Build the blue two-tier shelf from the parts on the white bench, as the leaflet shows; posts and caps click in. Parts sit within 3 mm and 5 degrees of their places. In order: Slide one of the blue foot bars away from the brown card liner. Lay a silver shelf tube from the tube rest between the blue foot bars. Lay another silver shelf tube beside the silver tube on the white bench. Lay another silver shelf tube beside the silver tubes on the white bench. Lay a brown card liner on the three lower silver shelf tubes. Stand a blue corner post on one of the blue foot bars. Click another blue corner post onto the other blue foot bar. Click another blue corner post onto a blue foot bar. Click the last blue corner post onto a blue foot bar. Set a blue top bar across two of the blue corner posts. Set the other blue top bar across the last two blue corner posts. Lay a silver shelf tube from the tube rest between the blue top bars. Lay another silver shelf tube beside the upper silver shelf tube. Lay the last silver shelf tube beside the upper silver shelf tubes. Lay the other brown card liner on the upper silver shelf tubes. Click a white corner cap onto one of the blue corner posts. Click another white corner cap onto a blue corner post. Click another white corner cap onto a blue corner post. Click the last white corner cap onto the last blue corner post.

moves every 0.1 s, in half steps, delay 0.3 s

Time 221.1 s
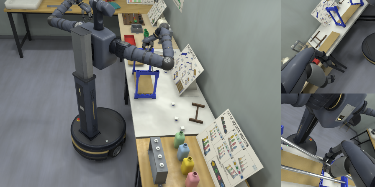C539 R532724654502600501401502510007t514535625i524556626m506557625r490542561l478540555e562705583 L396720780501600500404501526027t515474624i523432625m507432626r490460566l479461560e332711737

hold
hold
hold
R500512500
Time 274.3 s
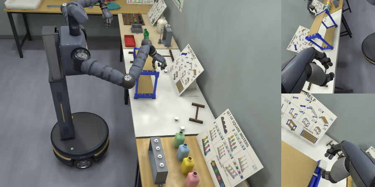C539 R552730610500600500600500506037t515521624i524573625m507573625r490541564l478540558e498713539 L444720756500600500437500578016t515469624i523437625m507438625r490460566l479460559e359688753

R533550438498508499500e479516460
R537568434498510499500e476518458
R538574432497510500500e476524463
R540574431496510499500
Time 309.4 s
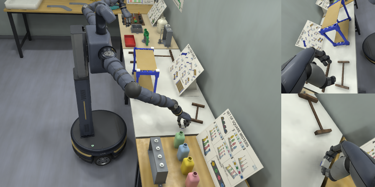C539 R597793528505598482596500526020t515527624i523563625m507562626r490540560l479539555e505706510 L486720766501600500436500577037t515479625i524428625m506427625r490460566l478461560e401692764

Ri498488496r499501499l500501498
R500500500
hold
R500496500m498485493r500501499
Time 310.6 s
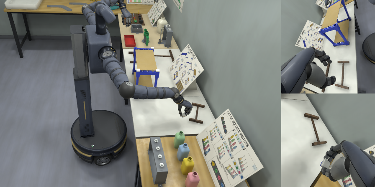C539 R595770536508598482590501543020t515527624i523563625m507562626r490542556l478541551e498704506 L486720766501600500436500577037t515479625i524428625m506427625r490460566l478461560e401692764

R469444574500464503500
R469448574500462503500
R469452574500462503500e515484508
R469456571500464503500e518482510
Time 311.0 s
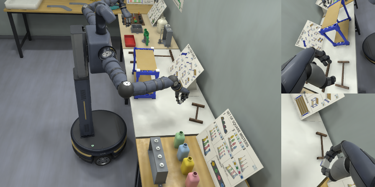C539 R589757551511598484577502563020t515527624i523563625m507562626r490542556l478541551e496703505 L486720766501600500436500577037t515479625i524428625m506427625r490460566l478461560e401692764

R469460571500464503500e522482511
R469462569502464504500
R469462569502464504500
R469464569503462503500
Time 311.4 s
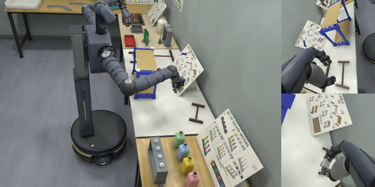C539 R581745569514598487554503584020t515527624i523563625m507562626r490542556l478541551e499700507 L486720766501600500436500577037t515479625i524428625m506427625r490460566l478461560e401692764

R469466566502462501500
R469468566500464503500
R467470567502464501500t501526491i499488496r500501499
R469470566503464503500e534474528
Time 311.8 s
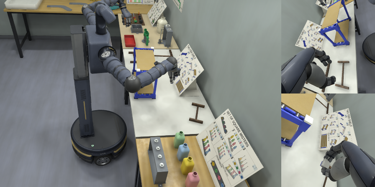C539 R575737582515599492531503595020t515527624i523563625m507562626r490542556l478541551e505696510 L486720766501600500436500577037t515479625i524428625m506427625r490460566l478461560e401692764

R467472564503464503500
R467472564502464501500
R466474566502464501500
R466474566503464503500
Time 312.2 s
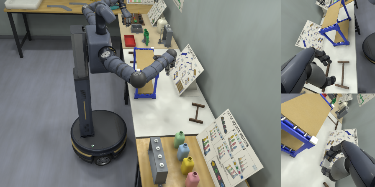C539 R567730599515599497500503600020t515527624i523563625m507562626r490543556l478541551e512692515 L486720766501600500436500577037t515479625i524428625m506427625r490460566l478461560e401692764

R464476565503462503500
R466476566502462501500e540478546
R466478566502464501500e539476550
R463478566503464503500e536480550
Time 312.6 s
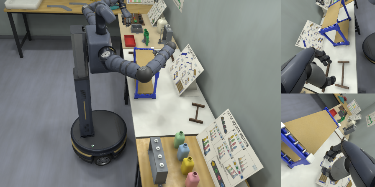C539 R560724612514599502475502597020t515527624i523563625m507562626r490543556l478541551e521687523 L486720766501600500436500577037t515479625i524428625m506427625r490460566l478461560e401692764

R463480566503464503500
R463480566502464501500
R460482569502464501500
R460482569503464500500t502526491m499484492e533486569
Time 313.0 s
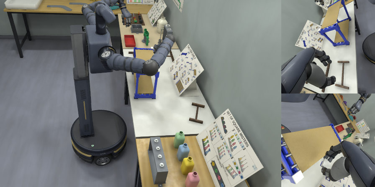C539 R551719629511599508446499584020t515527624i523563625m507562626r490543556l478541551e529683534 L486720766501600500436500577037t515479625i524428625m506427625r490460566l478461560e401692764

R458484569503462500500e529486573
R456486571503464500500e526488579
R457488574503464500500e525492583
R455488575503464500500e521494591
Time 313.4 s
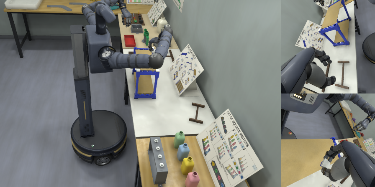C539 R544715642509599511427498568020t515527624i523563625m507562626r490543556l478541551e537680549 L486720766501600500436500577037t515479625i524428625m506427625r490460566l478461560e401692764

R451492577503464500500e516496594
R450496578503464500500e511498600
R447502581503462500500e505500603
R444510584503464500500e498504608
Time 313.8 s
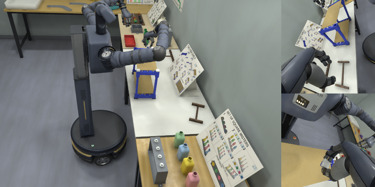C539 R532712661505599516409498542020t515527624i524563625m507562626r490543556l478541551e543678567 L486720766501600500436500577037t515479625i524428625m506427625r490460566l478461560e401692764

R443522583503464500500e491510607
R444534579503466500500e487520603
R454552564503470500500e487528584
R466564548503474500500
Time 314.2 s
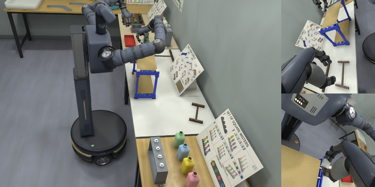C539 R520713679500598518401497515020t515527624i524563625m507562626r490543556l478541551e544678591 L486720766501600500436500577037t515479625i524428625m506427625r490460566l478461560e401692764

R480558525501480498500
R491544511501488498500
R497524503503494500500
hold
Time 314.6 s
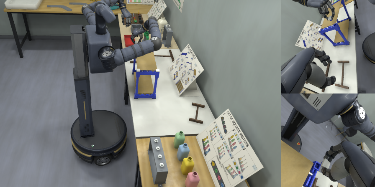C539 R510725692496598518400497492020t515527624i524563625m507562626r490543556l478541551e541684610 L486720766501600500436500577037t515479625i524428625m506427625r490460566l478461560e401692764

hold
hold
R500510500500502497500t503529490i498488496m498483491
R500520500498504496500t503529489i498487495
R500526497e502504501
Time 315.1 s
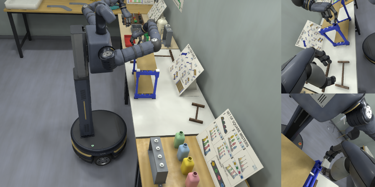C539 R510730693495598519401497488020t515527624i524563625m507562626r490543556l478541551e540688613 L486720766501600500436500577037t515479625i524428625m506427625r490460566l478461560e401692764

R500528497e503506497
R500524500
R500520500
R500518500
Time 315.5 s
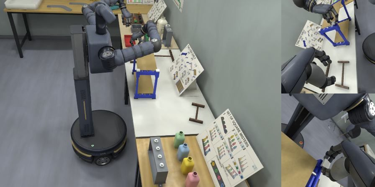C539 R510733693497598518401499490020t515527624i523563625m505561625r490543556l478541551e541688613 L486720766501600500436501577037t515479625i524428625m506427625r490460566l478461560e401692764

R503522500
R503522500
Rt504531489i499487496m501486494
hold
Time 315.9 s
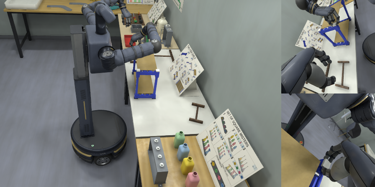C539 R509736693497598519401499490020t514527624i523562625m505561624r490543556l478541551e541690612 L485720766501600500436501577037t515479625i524428625m506427625r490460566l478461560e401692764

hold
R503510500
R503504500t502524493i498490497m499489496
R502504501t500508498i499497499m499496498
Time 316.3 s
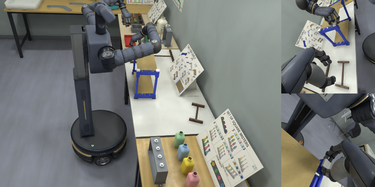C539 R509737693497598519401499490020t515526624i524562625m507561624r490543556l478541551e541690612 L485720766501600500436501577037t515479625i524428625m506427625r490460566l478461560e401692764

Rt500499500i500501500m500500499
R501504498t500498500i500502500m500502500
Rt500497500i500503500m500503500
Rt500496500i500504500m500504500
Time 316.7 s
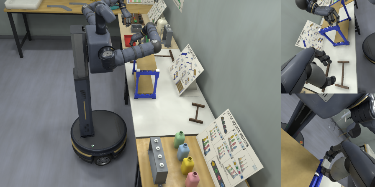C539 R510736693497598519401499490021t515526624i523562625m507561625r490543556l478541551e541690612 L486720766501600500436501577037t515479625i524428625m506427625r490460566l478461560e401692764

Rt500494500i500507500m500509500r500498504l500500503
Ri500506500r500499504l500499503
R500500500r500498507l501498506
Ri500502500l500499504
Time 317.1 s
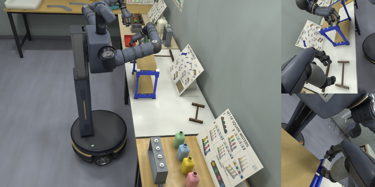C539 R510737693497598519401499490027t515523624i524566625m507565625r490543556l478541551e541690612 L486720766501600500436501577037t515479625i524428625m506427625r490460566l478461560e401692764

R500496500r500500504l500500503
R500480500t500500501r500500502l500500502
R501458498t500502500r500500502e494472500
R501434490t500503500r500500502e494460495
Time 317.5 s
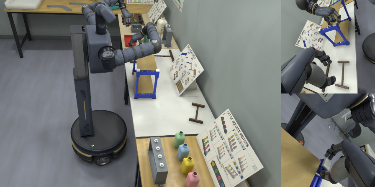C539 R510737693497598519401499490039t515518624i524572625m507572625r490540563l479540556e541690613 L486720766501600500436501577037t515479625i524428625m506427625r490460566l478461560e401692764

R497416479t500501500i500502501m499502501l500500501e496458483
R497418455r500500501e502458462
R498430432t500497500i500504500m500504500e508462440
R499442416e512474426
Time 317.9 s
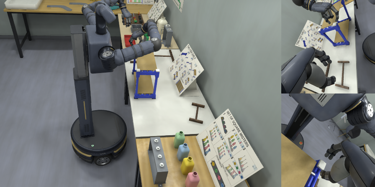C539 R510728692497598519401499490038t515519624i524572625m507572625r490540565l478540558e540685612 L486720766501600500436501577037t515479625i524428625m506427625r490460566l478461560e401692764

R498454408t500497500i500503500m500503500e512482417
R498464405t500497500i500503500m500503500e509486414
R497468404t500496500i500503500m500504500e504492413
R498472402t500495500i500504500m500504500e500496412
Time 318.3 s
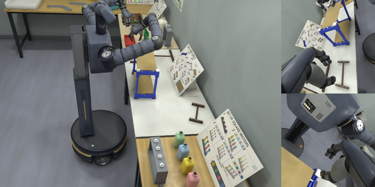C539 R509712679498598519401500490043t515518624i524576625m506576625r490540566l478540559e542677600 L486720766501600500436501577037t515479625i524428625m506427625r490460566l478461560e401692764

R499474401m500503500e496500411
R499476401t500496500i500504500m500504500e490500411
R497478401e484502412
R497480404e482506415
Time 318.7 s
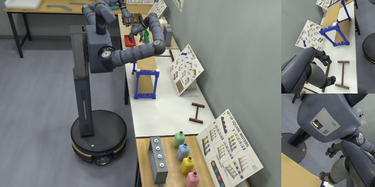C539 R509704658498598519401500490052t515514624i524580625m506580625r490540566l478540559e543675580 L486720766501600500436501577037t515479625i524428625m506427625r490460566l478461560e401692764

R499482414e480508423
R499486435
R500490457
R502496480
